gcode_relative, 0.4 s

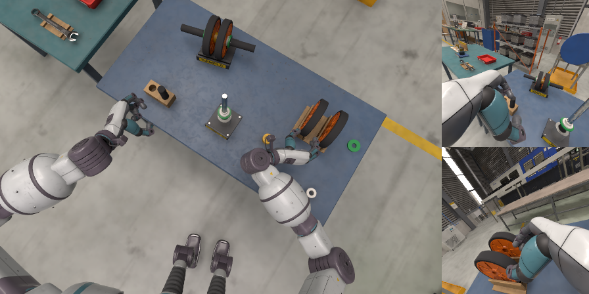R 693 -301 154, 81 -31 -50, -36 -93 0, 50, tips 22 23 153, 30 93 154, 6 94 154. L 614 265 300, 33 -51 -80, -84 -54 0, 29, tips 24 -24 133, 24 -92 135, 8 -54 93. Camera 408 -39 1154, 18 5 -98, 21 -98 -1

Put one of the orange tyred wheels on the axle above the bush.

T1 G91 G1 X13.7 Y-4.2 Z-8.7 A0.0 B0.0 C0.0 S49.4
T2 G91 G1 X0.0 Y0.0 Z0.0 A0.0 B0.0 C0.0 S29.9
